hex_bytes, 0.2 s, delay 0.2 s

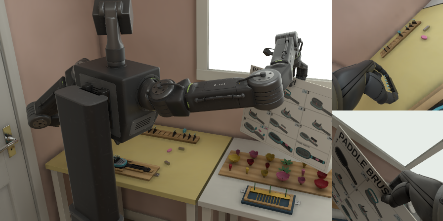R 456 475 1305, 0 100 0, 68 0 73, 0, tips 12 30 105, 16 42 105, 4 41 103, -11 38 102, -23 41 92. L -267 869 1639, 1 100 0, -41 1 -91, 27, tips 13 -12 104, 13 -66 105, 5 -38 53, -9 -36 47, -18 -35 42. Base. Camera 1758, -1 40 92, 100 4 0

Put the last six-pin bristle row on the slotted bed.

7FC7FD801800800800FFF8008008008008008008008008008008008008008008008009628A1800800800D8B80D7FA7F6800800800800800800800800800800800800800800800
